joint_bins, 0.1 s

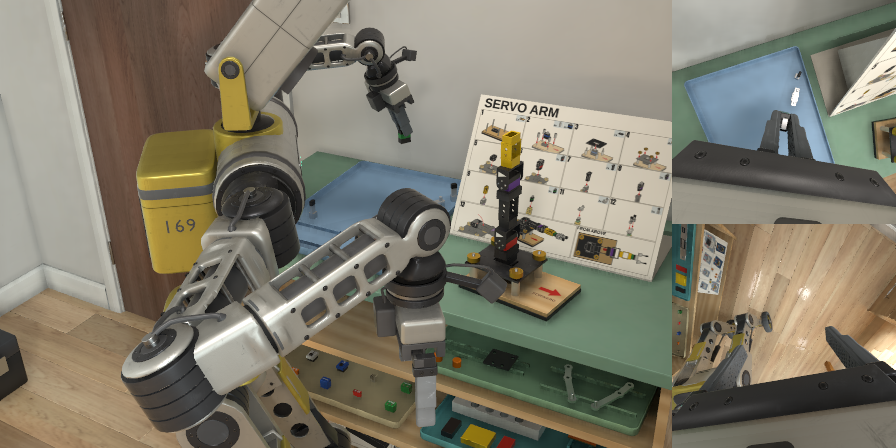R joints 97 110 -74 134 -76 108 -155, 220 -409 249, 0 0 -100, 0 -100 0, 110. L joints 92 105 -88 114 -100 76 31, 351 520 196, 34 14 -93, 36 -93 0, 12. Torso joints 415. Base. Camera 94 -1193 876, 5 88 -46, 99 -9 -6

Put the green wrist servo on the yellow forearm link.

128 128 128 128 128 128 128 255 129 118 135 133 128 140 146 1 128 128 128 128
